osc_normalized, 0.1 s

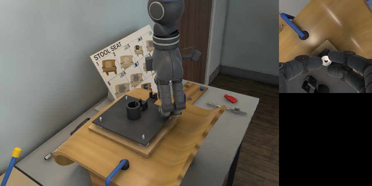R 403 -591 239, -1 0 -100, 13 99 0, 8, tips 0 -17 159, 15 14 160, -15 14 160. Base. Camera 601 -107 625, -21 -81 -54, -95 29 -7

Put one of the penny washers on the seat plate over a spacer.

[0.006, -0.001, -0.010, 0.000, 0.000, 0.000, 1.00, 0.000, 0.000, 0.000, 0.000, 0.000, 0.000, 0.000, 0.000, 0.000, 0.000, 0.000, 0.000]
